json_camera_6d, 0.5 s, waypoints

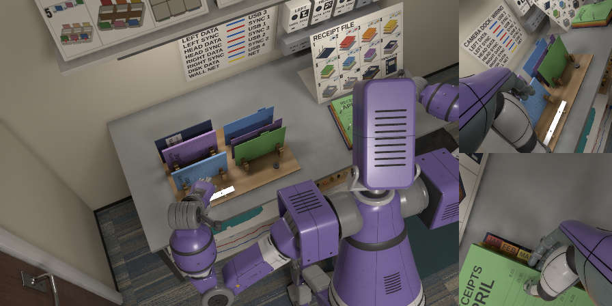R 588 -170 1607, -69 26 68, 72 15 67, 21, tips 15 29 124, 23 65 125, 6 65 125, -10 40 66. L -64 154 1198, 4 46 89, -23 87 -44, 96, tips 15 12 123, 21 -106 124, 4 -106 125, -13 -107 122. Base. Camera 1432, -4 -46 -89
{"right": {"position": [0.588, -0.170, 1.607], "rotation": [-0.073, -0.954, 0.289, 0.725, 0.148, 0.673], "gripper": 0.021, "thumb": [0.015, 0.029, 0.124], "index": [0.023, 0.065, 0.125], "middle": [0.006, 0.065, 0.125], "ring": [-0.010, 0.040, 0.066]}, "left": {"position": [-0.064, 0.154, 1.198], "rotation": [0.973, 0.184, -0.137, -0.226, 0.868, -0.442], "gripper": 0.096, "thumb": [0.015, 0.012, 0.123], "index": [0.021, -0.106, 0.124], "middle": [0.004, -0.106, 0.125], "ring": [-0.013, -0.107, 0.122]}, "base": [0.000, 0.000, 0.000]}

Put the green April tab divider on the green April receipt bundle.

{"right": {"position": [0.550, -0.162, 1.562], "rotation": [-0.319, -0.911, 0.262, 0.776, -0.093, 0.623], "gripper": 0.019, "thumb": [0.015, 0.030, 0.124], "index": [0.023, 0.063, 0.125], "middle": [0.006, 0.065, 0.125], "ring": [-0.010, 0.041, 0.066]}, "left": {"position": [-0.064, 0.154, 1.198], "rotation": [0.973, 0.184, -0.137, -0.226, 0.869, -0.441], "gripper": 0.096, "thumb": [0.015, 0.012, 0.123], "index": [0.021, -0.106, 0.124], "middle": [0.004, -0.106, 0.125], "ring": [-0.013, -0.107, 0.122]}, "base": [0.000, 0.000, 0.000]}
